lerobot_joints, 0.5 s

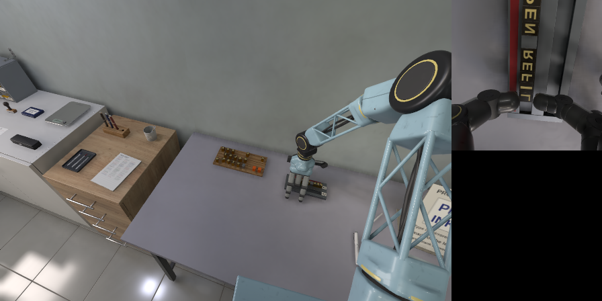R joints 12 49 23 106 -42 30 -136, 717 49 780, 6 -5 -100, -100 6 -7, 16, tips 0 -21 158, 30 104 172, 0 18 160, -30 104 172. Torso joints 493. Camera 18 224 1645, 67 17 -72, 25 -97 0
{"j1.pos": 11.8, "j2.pos": 49.1, "j3.pos": 22.6, "j4.pos": 106.0, "j5.pos": -41.8, "j6.pos": 30.3, "j7.pos": -136.4, "grip.pos": 10, "thumb_x.pos": 0.0, "thumb_y.pos": -20.9, "thumb_z.pos": 158.1, "index_x.pos": 30.3, "index_y.pos": 104.5, "index_z.pos": 171.7, "middle_x.pos": 0.0, "middle_y.pos": 18.2, "middle_z.pos": 159.9, "ring_x.pos": -30.3, "ring_y.pos": 104.2, "ring_z.pos": 171.6, "t1.pos": 493.0}

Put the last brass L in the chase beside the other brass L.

{"j1.pos": 10.6, "j2.pos": 47.1, "j3.pos": 26.2, "j4.pos": 103.8, "j5.pos": -38.5, "j6.pos": 35.8, "j7.pos": -136.5, "grip.pos": 11, "thumb_x.pos": 0.0, "thumb_y.pos": -21.1, "thumb_z.pos": 158.3, "index_x.pos": 30.3, "index_y.pos": 124.0, "index_z.pos": 157.6, "middle_x.pos": 0.0, "middle_y.pos": 18.1, "middle_z.pos": 159.9, "ring_x.pos": -30.3, "ring_y.pos": 124.0, "ring_z.pos": 157.2, "t1.pos": 492.9}
